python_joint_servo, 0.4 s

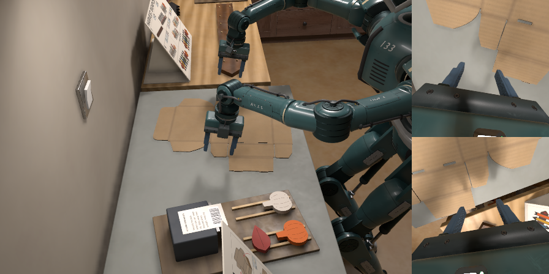R joints 95 47 -99 87 87 -79 -46, 553 -276 87, 16 -2 -99, 98 -8 16, 69. L joints 92 26 -97 70 87 -76 -50, 606 153 70, 18 -1 -98, -98 8 -19, 69. Torso joints 342. Base. Camera 606 1173 927, 3 -78 -62, -100 0 -5
right.servo_j([1.665, 0.827, -1.723, 1.510, 1.524, -1.380, -0.796])
right.gripper.move(0.069)
left.servo_j([1.602, 0.451, -1.701, 1.216, 1.515, -1.330, -0.871])
left.gripper.move(0.069)
torso.move(0.342)
base.move(0.000, 0.000, 0.000)

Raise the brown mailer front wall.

right.servo_j([1.639, 0.817, -1.726, 1.484, 1.513, -1.356, -0.809])
right.gripper.move(0.042)
left.servo_j([1.594, 0.450, -1.703, 1.229, 1.507, -1.323, -0.855])
left.gripper.move(0.042)
